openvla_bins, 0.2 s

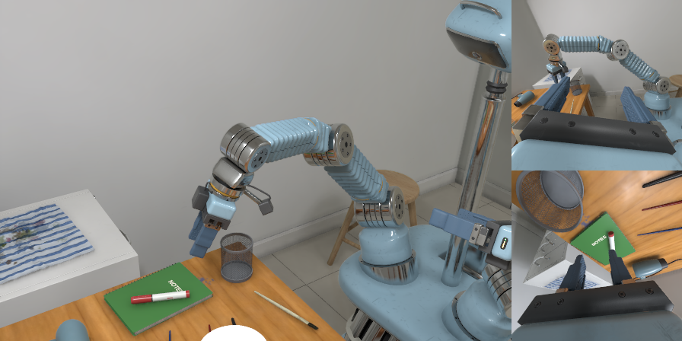R -115 143 1053, -43 83 36, 15 46 -87, 44. L 337 82 912, -68 -29 68, 69 6 72, 94. Camera 1372, 2 -88 -47

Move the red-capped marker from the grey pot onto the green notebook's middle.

done
